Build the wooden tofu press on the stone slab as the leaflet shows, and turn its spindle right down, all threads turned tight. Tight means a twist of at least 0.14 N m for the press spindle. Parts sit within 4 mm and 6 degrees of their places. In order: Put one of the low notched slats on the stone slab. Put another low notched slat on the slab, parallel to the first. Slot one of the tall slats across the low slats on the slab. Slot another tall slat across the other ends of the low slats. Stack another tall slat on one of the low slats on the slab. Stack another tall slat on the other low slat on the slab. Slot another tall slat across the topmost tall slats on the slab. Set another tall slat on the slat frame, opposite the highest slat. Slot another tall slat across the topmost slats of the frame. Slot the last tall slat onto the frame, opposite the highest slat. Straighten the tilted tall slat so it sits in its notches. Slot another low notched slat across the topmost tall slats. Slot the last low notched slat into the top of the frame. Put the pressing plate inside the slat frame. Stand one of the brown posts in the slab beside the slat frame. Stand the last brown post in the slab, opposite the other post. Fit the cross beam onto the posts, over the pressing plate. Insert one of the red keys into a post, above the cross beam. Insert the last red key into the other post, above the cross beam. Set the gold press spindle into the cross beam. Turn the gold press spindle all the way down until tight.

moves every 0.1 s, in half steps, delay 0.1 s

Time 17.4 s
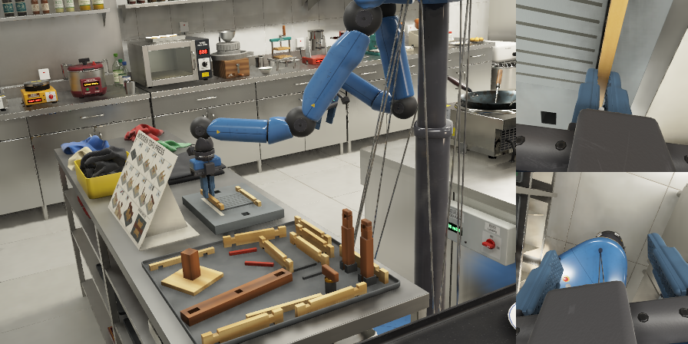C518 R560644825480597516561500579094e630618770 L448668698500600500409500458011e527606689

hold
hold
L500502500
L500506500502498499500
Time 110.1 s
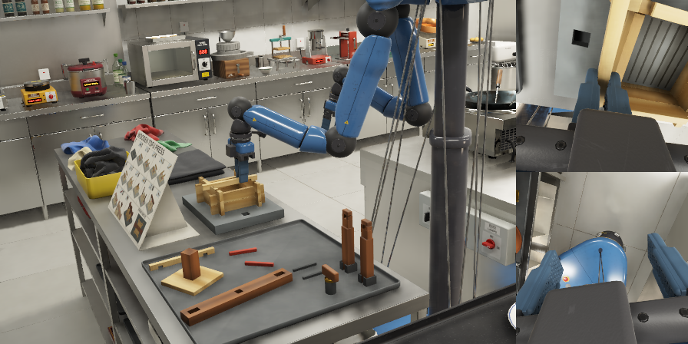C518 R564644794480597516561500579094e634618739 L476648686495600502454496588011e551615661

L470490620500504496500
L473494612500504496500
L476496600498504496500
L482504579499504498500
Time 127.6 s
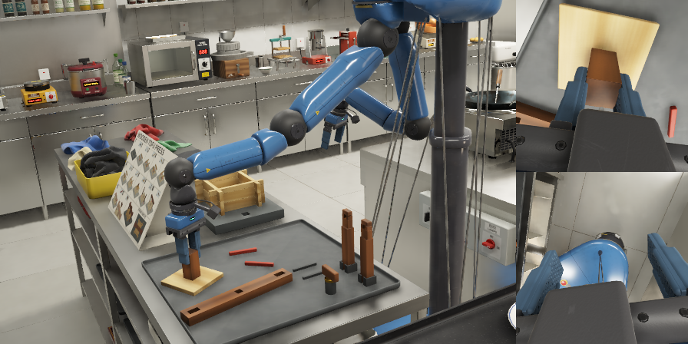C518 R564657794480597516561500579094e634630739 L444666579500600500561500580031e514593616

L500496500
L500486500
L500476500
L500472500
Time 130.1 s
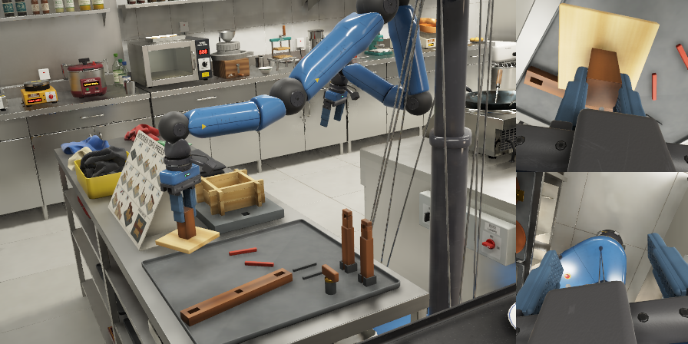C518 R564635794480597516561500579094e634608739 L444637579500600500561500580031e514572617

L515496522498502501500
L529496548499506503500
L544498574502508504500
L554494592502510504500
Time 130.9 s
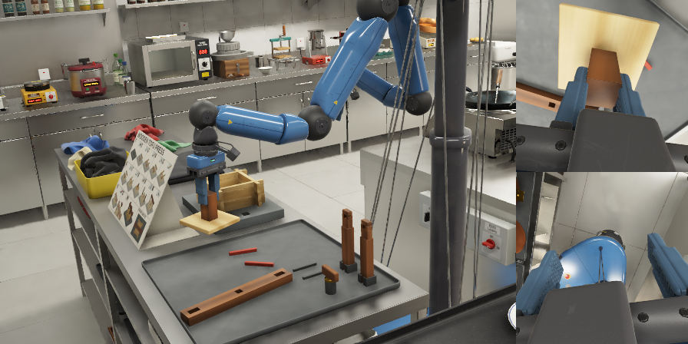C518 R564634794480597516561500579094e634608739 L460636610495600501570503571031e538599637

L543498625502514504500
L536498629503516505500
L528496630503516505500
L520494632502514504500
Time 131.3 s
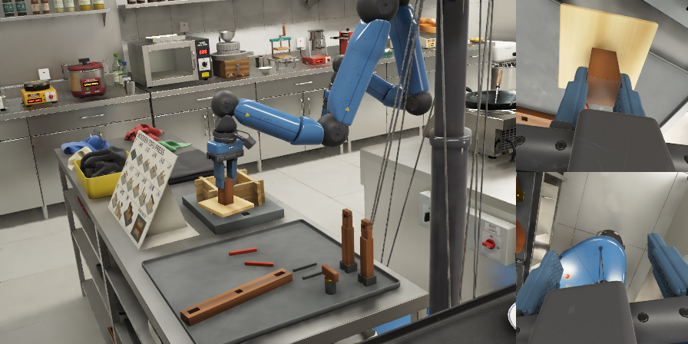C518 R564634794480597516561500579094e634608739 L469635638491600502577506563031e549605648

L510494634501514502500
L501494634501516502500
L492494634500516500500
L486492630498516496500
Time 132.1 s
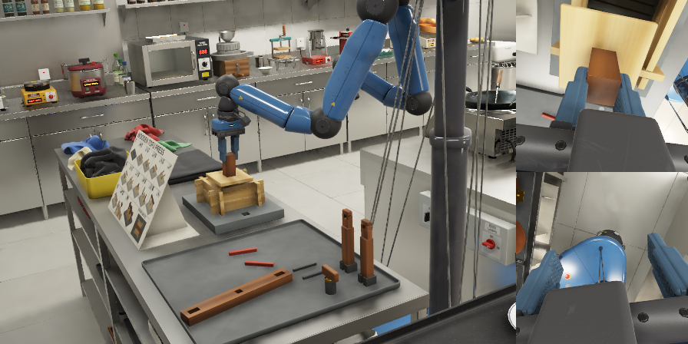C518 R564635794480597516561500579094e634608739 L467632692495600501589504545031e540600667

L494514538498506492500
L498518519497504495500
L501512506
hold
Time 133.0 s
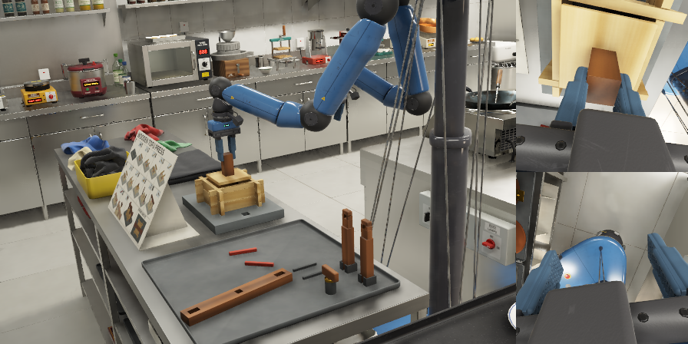C518 R564634794480597516561500579094e634608739 L466636699500600500591500542031e537598670

L499504498
L500512500
L503518501
L501516502
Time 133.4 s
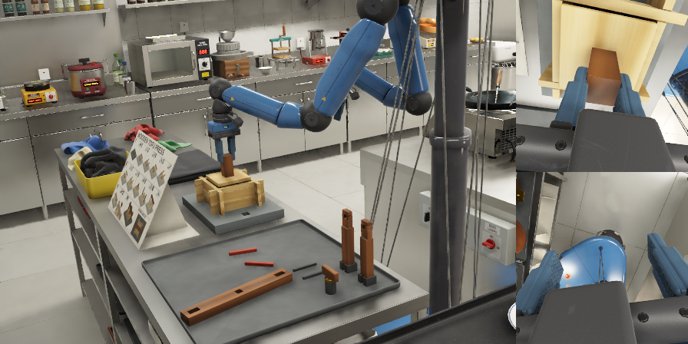C518 R564634794480597516561500579094e634608739 L465638699500600501591500542031e538598669

L500510500
hold
hold
hold
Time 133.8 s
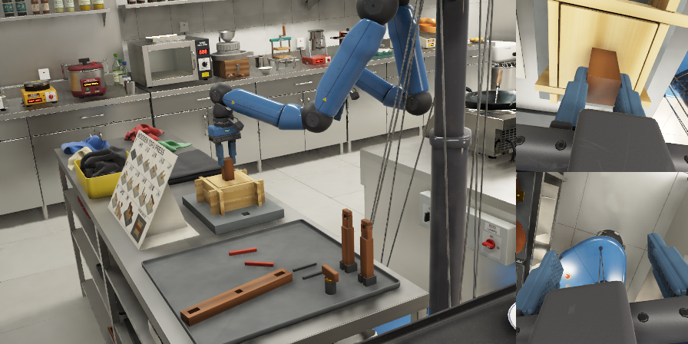C518 R564634794480597516561500579094e634608739 L465640699499600501591500542031e538599669

L500516500
L500534500
L502542499
L500542500
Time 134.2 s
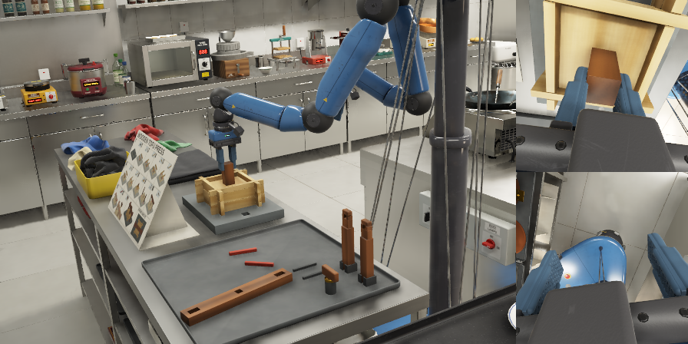C518 R564634794480597516561500579094e634608739 L465646699500600501591500542031e539599669

L500540500
L502534499
L502526499
L500516500
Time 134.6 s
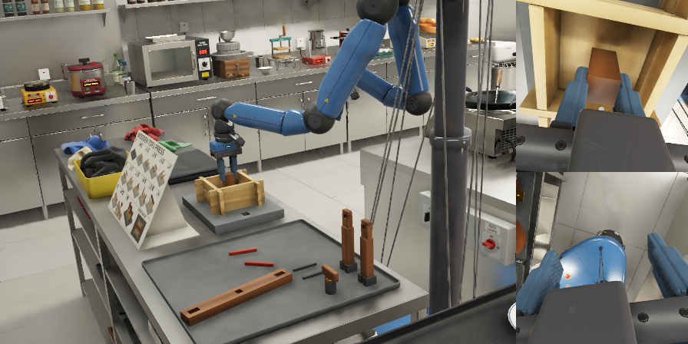C518 R564634794480597516561500579094e634608739 L465654699500600501591500542031e540600668

L500508500
L500504500501500502516
hold
hold
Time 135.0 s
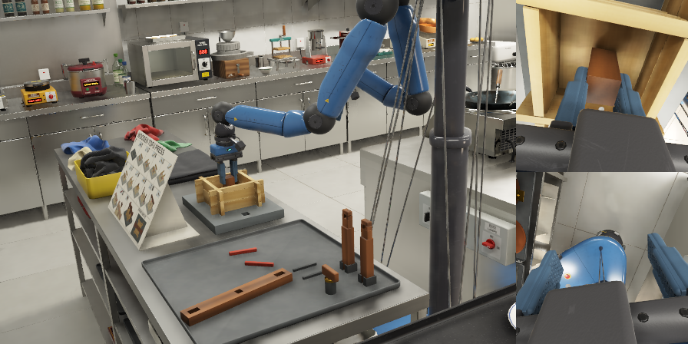C518 R564634794480597516561500579094e634608739 L465656699499600501591500542031e540600668

hold
hold
hold
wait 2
L502496499
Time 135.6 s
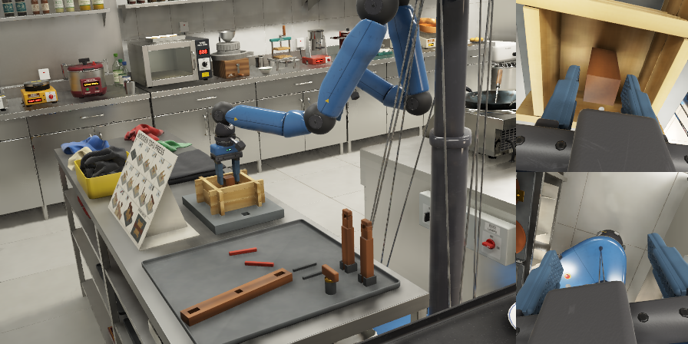C518 R564634794480597516561500579094e634608739 L465656699499600501591501542047e540600668

L502484499
L502472495500496500500
L509466482499490498500
L519468465499482498500
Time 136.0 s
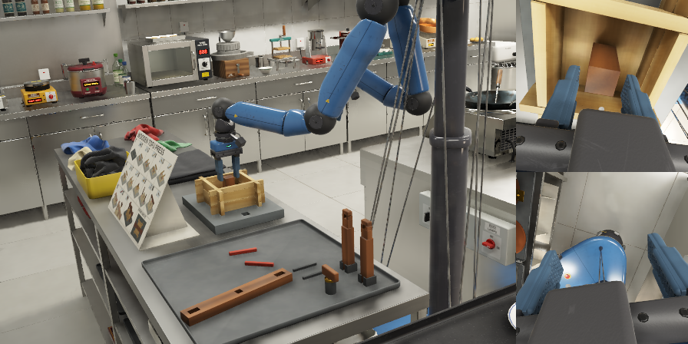C518 R564635794480597516561500579094e634608739 L466651697499600501589500545047e541600667

L529476440500470500500
L537486419500460500497
L547492403499452498500
L551494392497446499500
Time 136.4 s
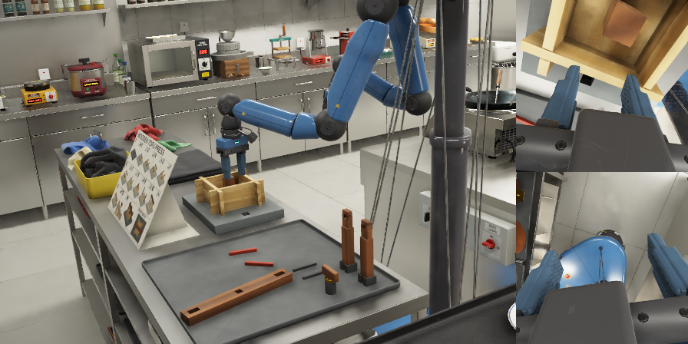C518 R564635794480597515561500579094e634608739 L474647681499600501573500569044e550605660

L553496387497444499500
L553498387497442499497
L553498387496442502500
L553496387496442502500
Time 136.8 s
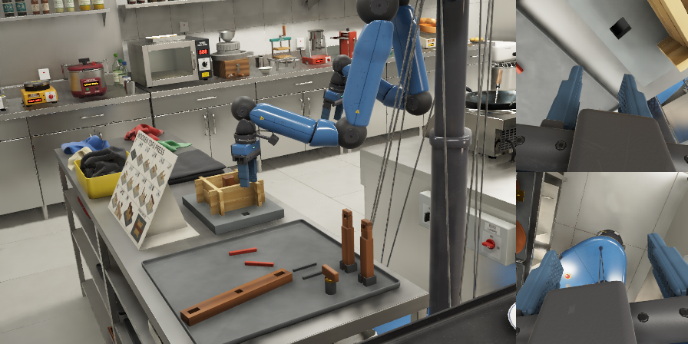C518 R564634794480597515561500579094e634608739 L486646656498600499536501593041e564609653

L553496387496442502500
L554498384498442501496
L554498384498442501500
L552496385496442502500
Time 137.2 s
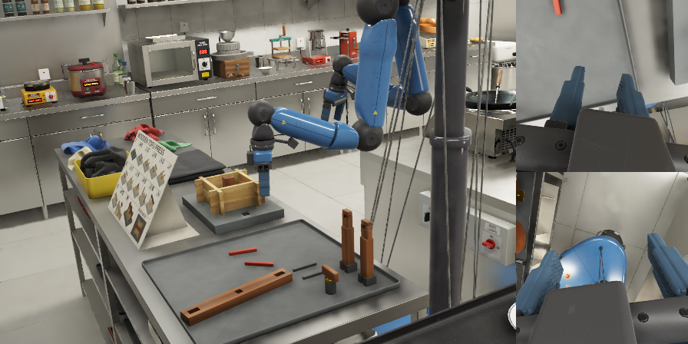C518 R564634794480597515561500579094e634608739 L498645631498600498493502600037e573611650

L553496387496442502500
L555496386498442501496
L553496387499442503500
L552494385499442503500
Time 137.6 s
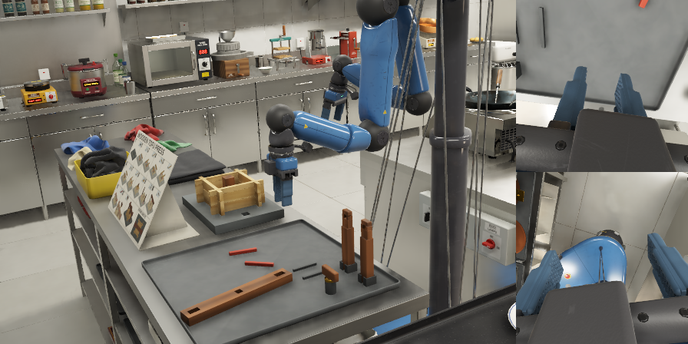C518 R564634794480597515561500579094e634608739 L510644606497600496450502587033e576611649

L554492384498442501500
L554492384498442501496
L554492384499442503500
L555490386501442502500
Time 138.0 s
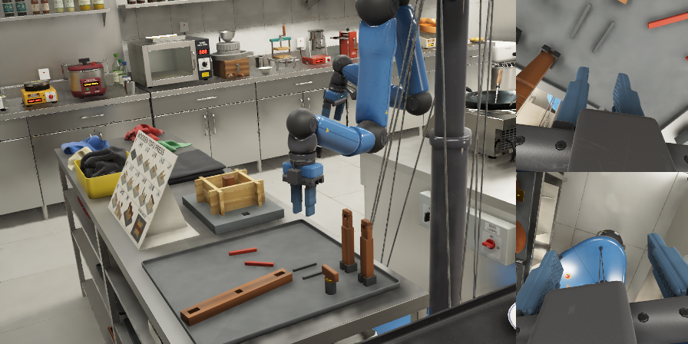C518 R564634794480597515561500579094e634608739 L522642581497600496418500557029e572610642

L555488386501442502500
L555486386500442500500
L556484388502442499500
L556482388503442501500
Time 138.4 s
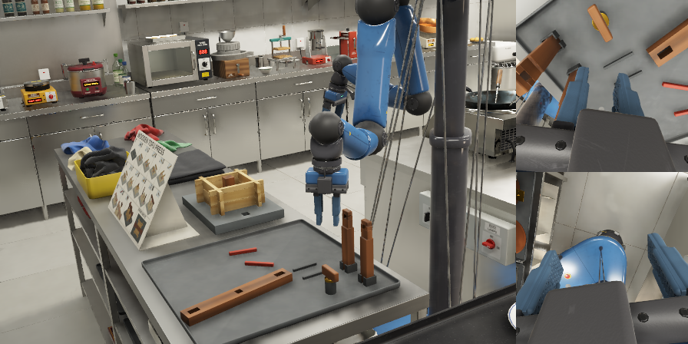C518 R564634794480597515561500579094e634608739 L534639557498600497401498516029e568607627

L556480390503442501500
L554478395502444499500
L548478405503450496500
L543480418503456496500
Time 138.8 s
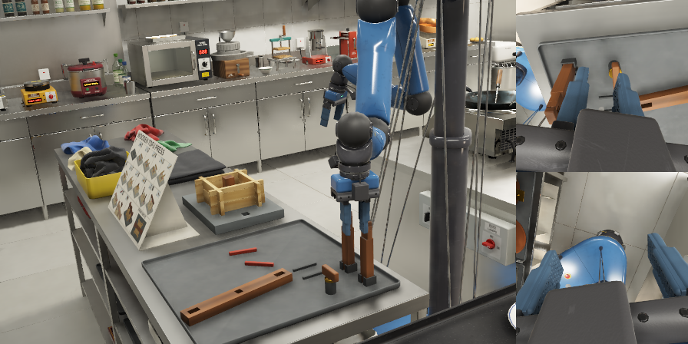C518 R564634794480597515561500579094e634608739 L546635534499600499403499475029e568599609

L533482438502466499500
L522486457500478500500
L511492477499488498500
L504498494
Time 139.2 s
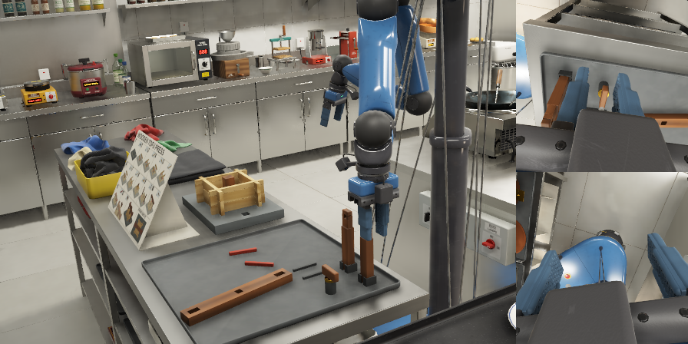C518 R564634794480597516561500579094e634608739 L551633524500600500410500457029e569594600

hold
hold
hold
B500499500
B503493500
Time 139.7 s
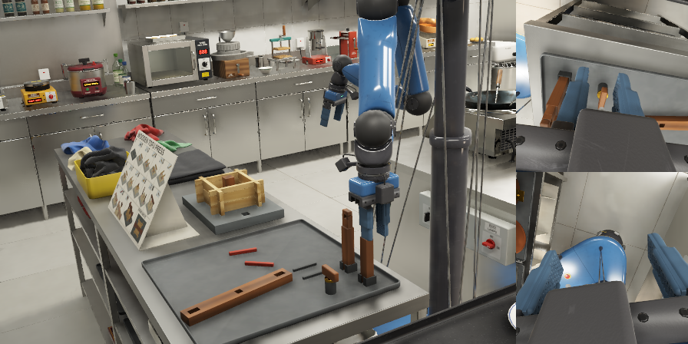C518 R564634794480597516561500579094e634608739 L551633524501600500410500457029e568594600

B508483500
B514470500
B519459500
B522451500
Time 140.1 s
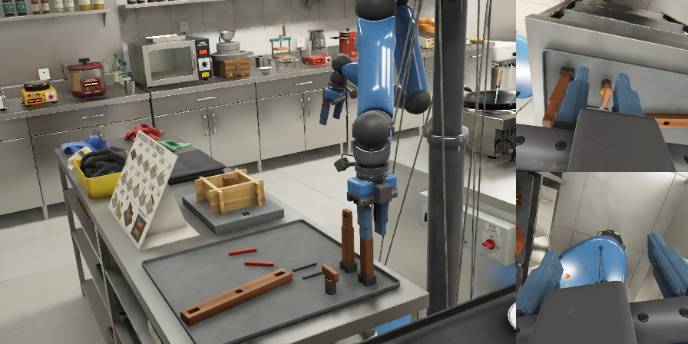C518 R563634803480596516561499579094e632608752 L550634533500600501410501457029e567594613

B524447500
B525445500
B524447500
B522451500
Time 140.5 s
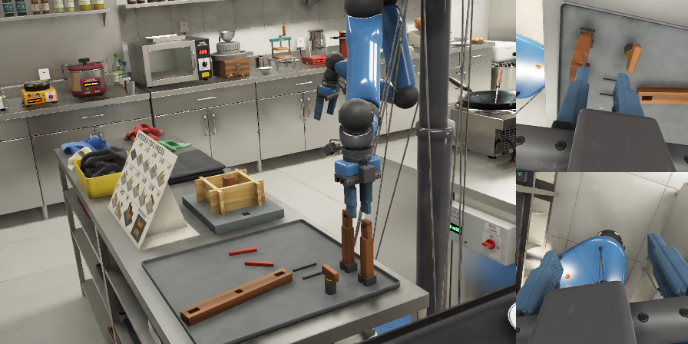C518 R560635831480597515561500579094e630608779 L548632562501600500410500457029e565594639

B519459500
B514468500
B509480500
B504492500
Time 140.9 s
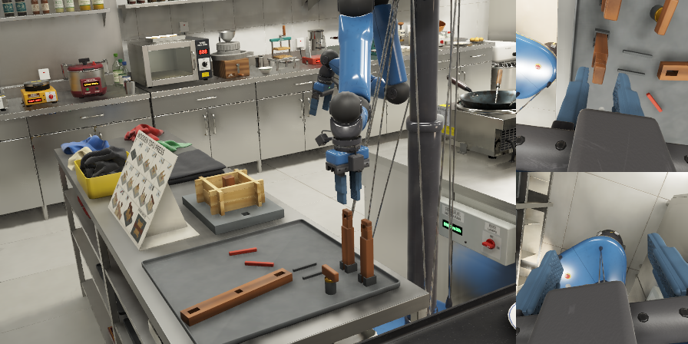C518 R558635850480597515561500579094e628608794 L546632580501600499410500457029e563594655

hold
hold
hold
hold
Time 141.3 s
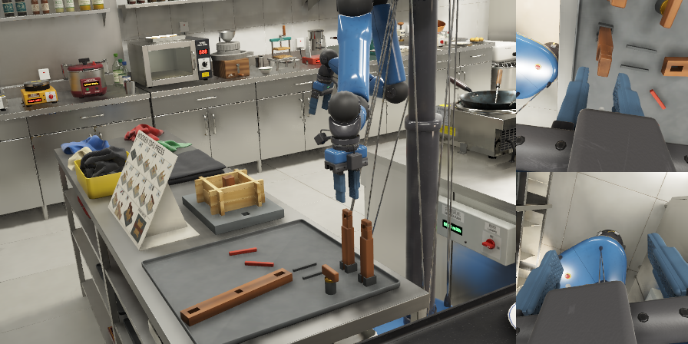C518 R558634849480597516561500579094e628608795 L546633579501600500410501457029e563594655

hold
hold
hold
hold
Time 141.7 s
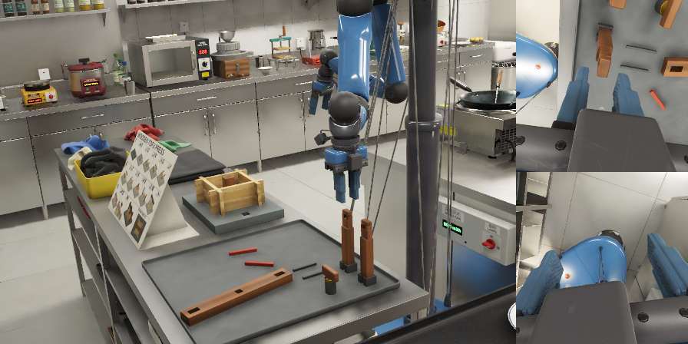C518 R558635850480597515561500579094e628608795 L546632581501600500410500457029e563594656

hold
L500510496
L498516496
L497524499500498500500
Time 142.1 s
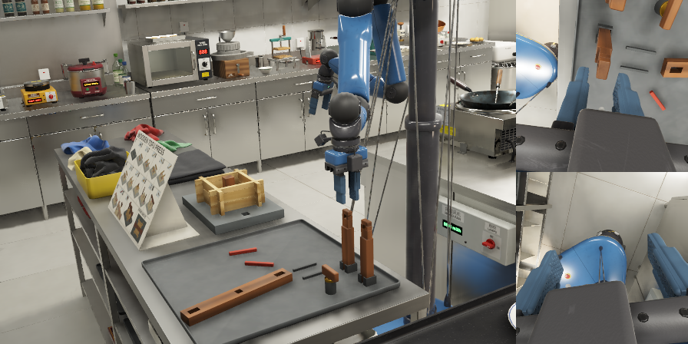C518 R558634849480597516561500579094e628608795 L546634579501600500410501457029e563594655

L497530499
L498536501
L499536498
L501532497
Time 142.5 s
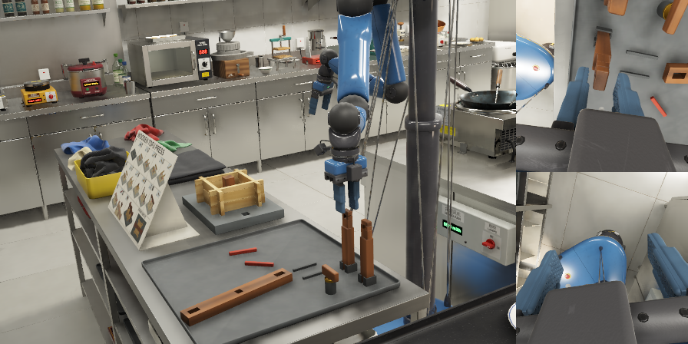C518 R558635850480597515561500579094e628608795 L545640579501600500410501456029e563594656

L502524499500500500471
L501512502
hold
hold
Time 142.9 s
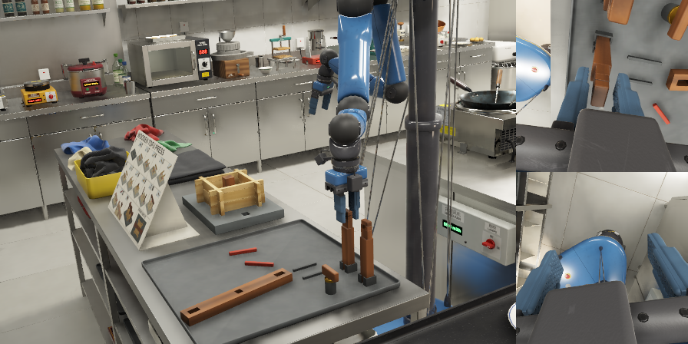C518 R558634850480597516561500579094e628608795 L545645579501600500410501456022e563594656

L500500500
hold
L500498500
L500484500
L500468500
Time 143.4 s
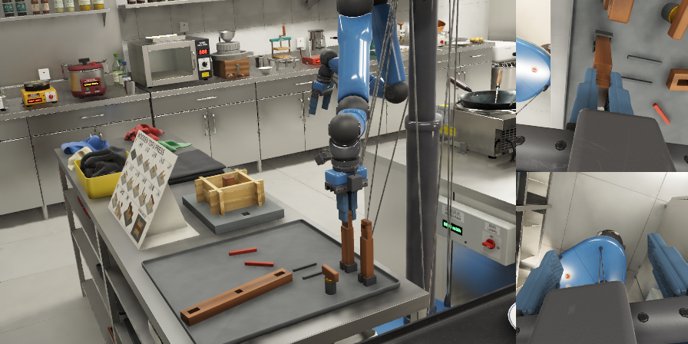C518 R558634850480597516561500579094e628608795 L545645579501600500410501456014e563594656

L498456501
L497450504501502502500
L489452514499510503500
L478462528496518506500
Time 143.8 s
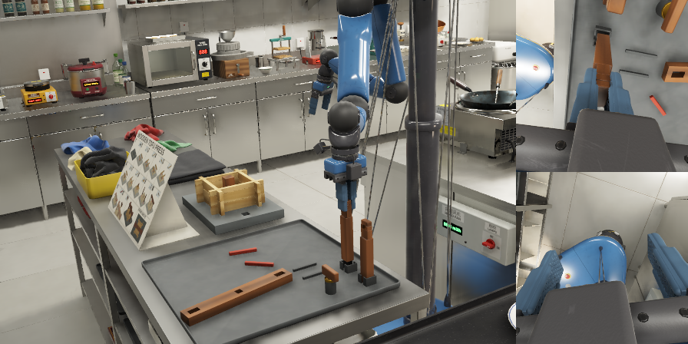C518 R558634850480597516561500579094e628608795 L545635580500600500409500457014e563594656

L459478550495528509500
L444490568493540510500
L432498585491550513500
L426498597489554514500
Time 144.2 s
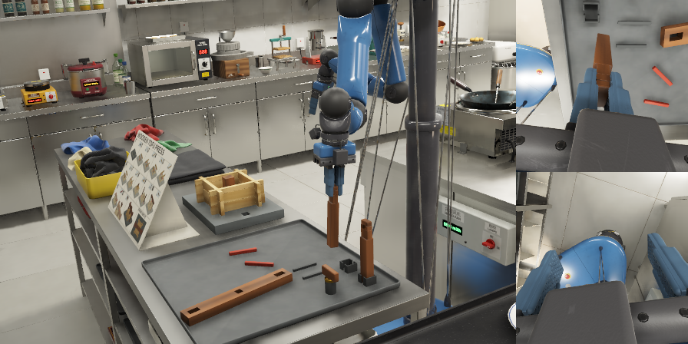C518 R558634850480597516561500579094e628608795 L535631592492600496402492482014e562601668

L424494602489556514500
L424490602491558513500
L427486603490556511500
L428482605489556510500
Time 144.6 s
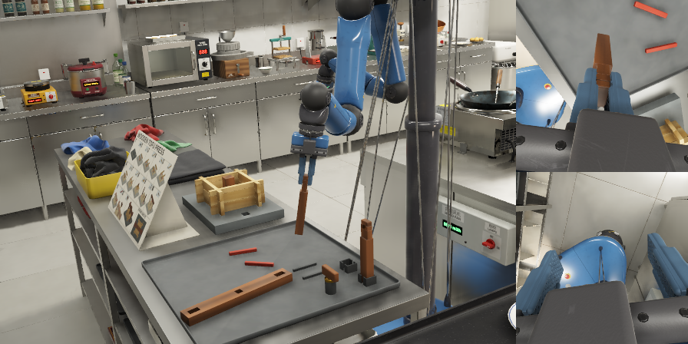C518 R558634850480597516561500579094e628608795 L518629614480598493405483526014e563607684

L428480605489556510500
L428478605489554510500
L428474606489554510500
L428474606489554510500
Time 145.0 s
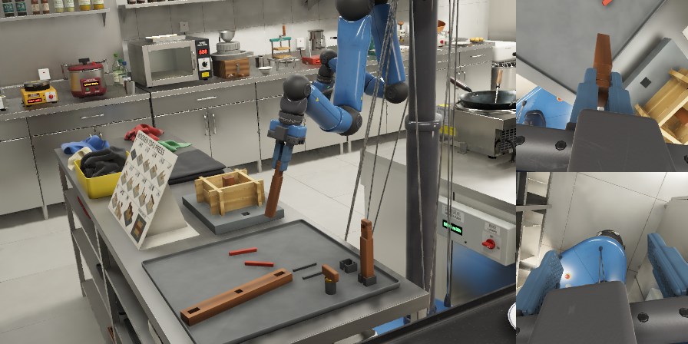C518 R558634850480597516561500579094e628608795 L502625637471595494425481564014e564609695

L431474607489554510500
L433474607488554508500
L433474607486554507500
L433476607486556507500
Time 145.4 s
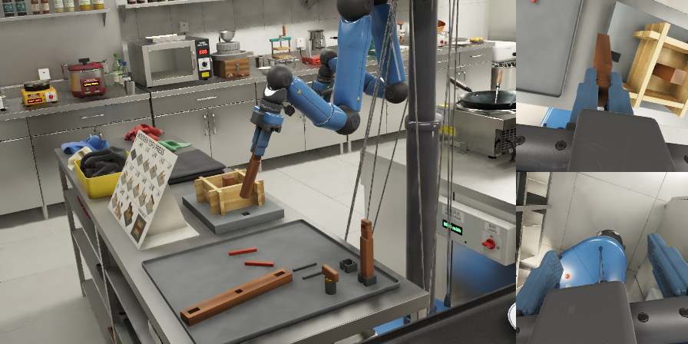C518 R558634850480597516561500579094e628608795 L487619661464593498458486590014e563610700

L432478609486558507500
L433480611485558505500
L435486610483560501500
L435492610480562500500
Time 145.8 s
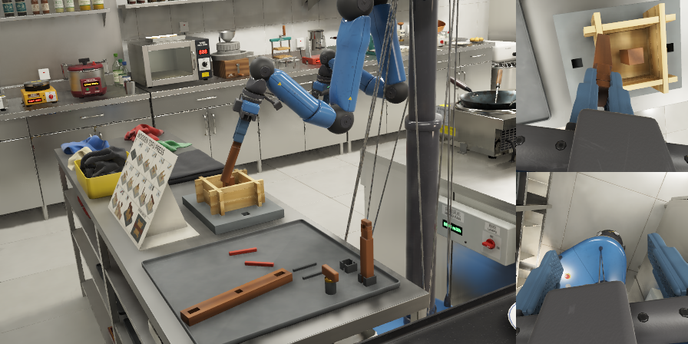C518 R558634850480597516561500579094e628608795 L473615685461592503501497600014e555609702

L436500609479566497500
L440510608479568492500
L446524601478570486500
L453536593476572482500
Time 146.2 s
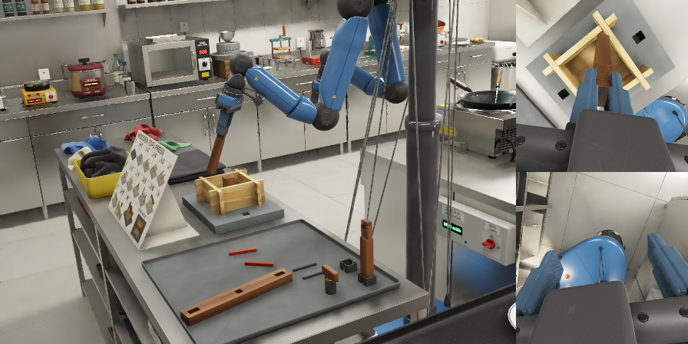C518 R558634850480597516561500579094e628608795 L460616709468595506550511586014e543605708

L463546577480568476500
L473552559484558475500
L483554539489542476500
L493552523492528479500
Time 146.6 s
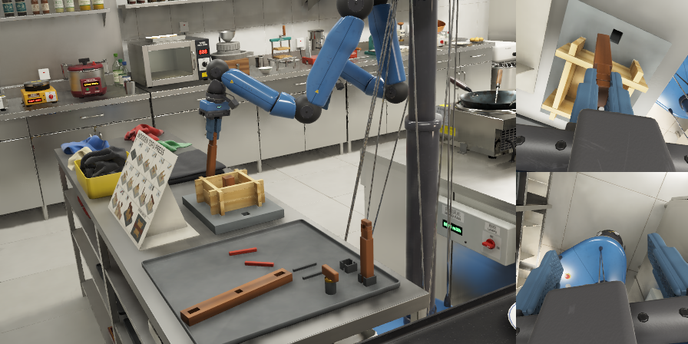C518 R558635850480597516561500579094e628608795 L452627725488599503585509551014e531600713

L501544511494516483500
L503534501497506488500
L502518499499500494500
hold
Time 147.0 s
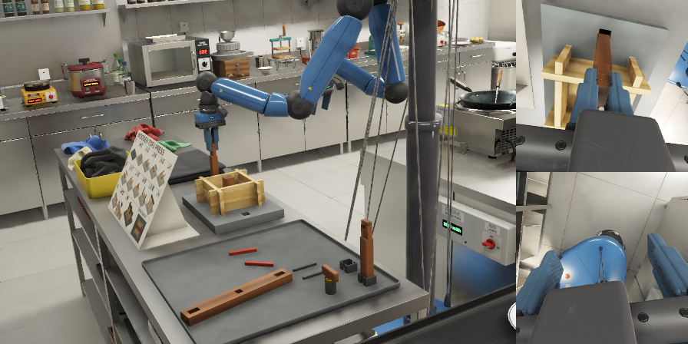C518 R558634850480597516561500579094e628608795 L452636727500600500591500542014e528598715

hold
L500498504501500502500
L499500507
L498502505
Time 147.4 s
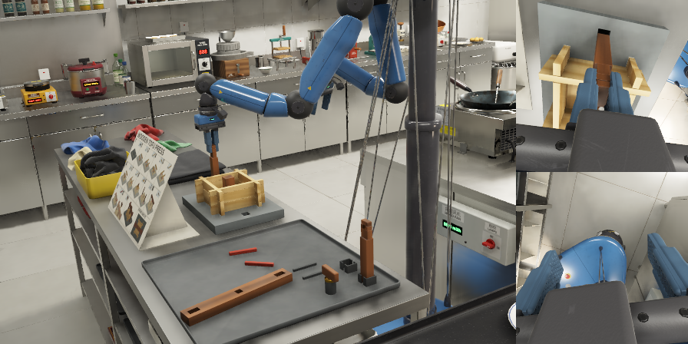C518 R558634850480597516561500579094e628608795 L452636727500600501591500542014e529598715

L499506503
L500510500
L502514499
L502516499
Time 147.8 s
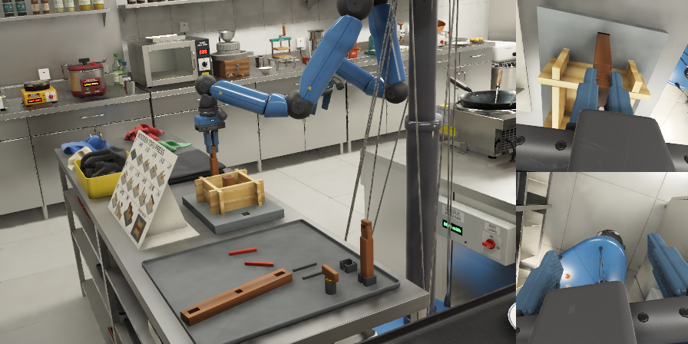C518 R558634850480597516561500579094e628608795 L452638728500600501591500542014e529598715

L500514500
L500508500
hold
hold
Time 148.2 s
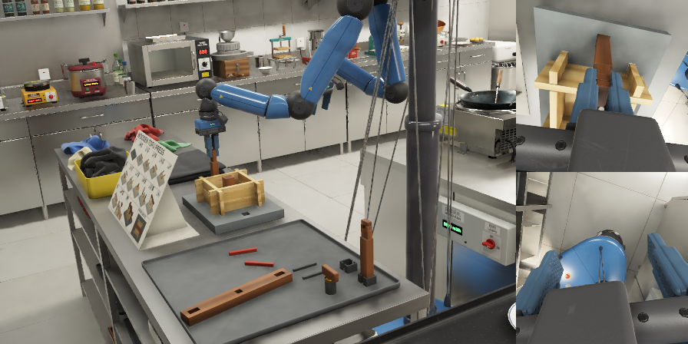C518 R558634850480597516561500579094e628608795 L452641728500600501591500542014e529598715

hold
L500506500
L500514500
L500516500
L500512500
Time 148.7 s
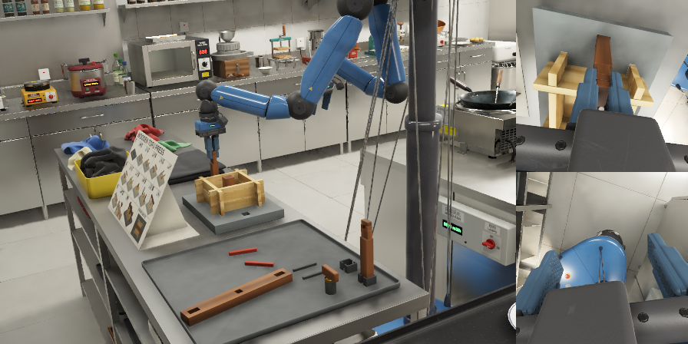C518 R558634850480597516561500579094e628608795 L452643728500600501591500542014e530598715

L502506499
L502504499500502500516
hold
L500504500500500500500
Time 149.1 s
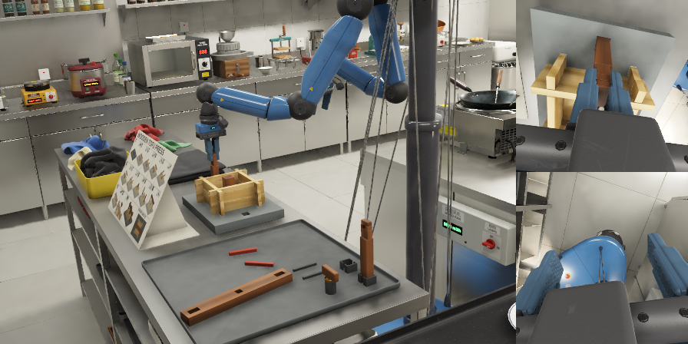C518 R558634850480597516561500579094e628608795 L452644728500600501591500542014e530599715

hold
hold
L500498500
hold
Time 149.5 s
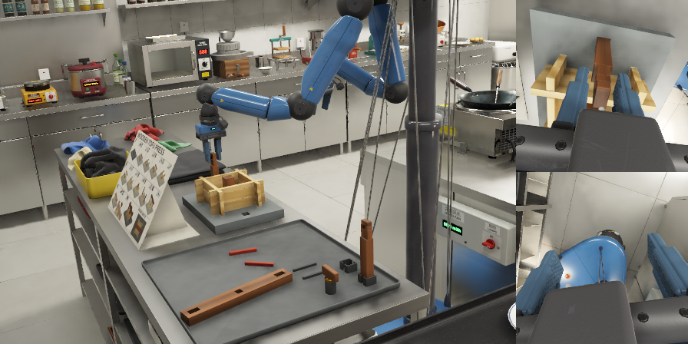C518 R558634850480597516561500579094e628608795 L452645728500600501591500542030e530599715

hold
L502494499
L502482499
L502472495500498500500
